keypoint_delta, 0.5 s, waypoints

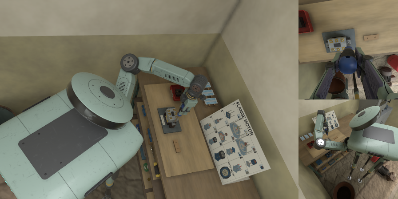R 401 1092 648, 0 100 0, 9 0 -100, 31. Base. Camera 1341, 16 83 53, 98 -19 0

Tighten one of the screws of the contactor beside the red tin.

R495500501465500462536500540 B500500500
